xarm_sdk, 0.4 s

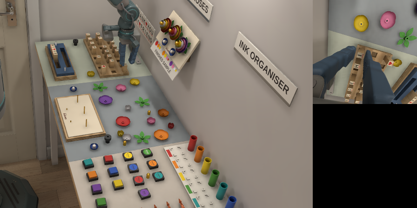R 669 -147 921, 0 -1 -100, -96 28 -1, 26. Base. Camera -222 -1349 1886, 54 57 -62, 79 -60 13
arm.set_servo_cartesian([668.6, -147.2, 920.9, -179.6, -0.2, -106.2])
arm.set_gripper_position(243)
base.move(0.0, 0.0, 0.0)

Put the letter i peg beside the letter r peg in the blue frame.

arm.set_servo_cartesian([668.9, -147.2, 906.4, -179.7, -0.2, -106.7])
base.move(0.2, 0.0, 0.0)
